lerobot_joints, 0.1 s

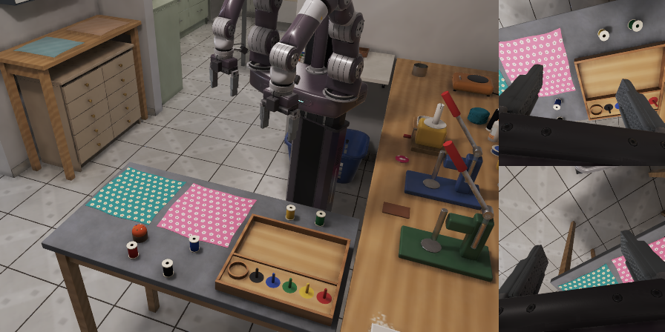R joints -6 -5 21 128 0 36 6, 305 -159 1132, 0 0 -100, 0 100 0, 94. L joints 5 18 13 93 0 55 -5, 459 225 1170, 0 0 -100, 0 100 0, 94. Torso joints 831. Base. Camera 1334 882 1783, -62 -54 -57, -67 74 3
{"right_j1.pos": -6.1, "right_j2.pos": -4.8, "right_j3.pos": 21.4, "right_j4.pos": 127.9, "right_j5.pos": -0.1, "right_j6.pos": 35.6, "right_j7.pos": 6.1, "right_grip.pos": 100, "left_j1.pos": 4.6, "left_j2.pos": 18.5, "left_j3.pos": 13.4, "left_j4.pos": 93.4, "left_j5.pos": 0.0, "left_j6.pos": 54.7, "left_j7.pos": -4.6, "left_grip.pos": 100, "t1.pos": 830.5, "forward.pos": 0.0, "left.pos": 0.0, "turn_left.pos": 0.0}

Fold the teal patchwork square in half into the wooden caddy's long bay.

{"right_j1.pos": -5.6, "right_j2.pos": -4.6, "right_j3.pos": 21.4, "right_j4.pos": 127.7, "right_j5.pos": 0.1, "right_j6.pos": 35.6, "right_j7.pos": 5.4, "right_grip.pos": 100, "left_j1.pos": 4.2, "left_j2.pos": 18.7, "left_j3.pos": 13.3, "left_j4.pos": 93.1, "left_j5.pos": -0.1, "left_j6.pos": 54.9, "left_j7.pos": -4.2, "left_grip.pos": 100, "t1.pos": 830.5, "forward.pos": 28.5, "left.pos": -21.5, "turn_left.pos": 0.5}
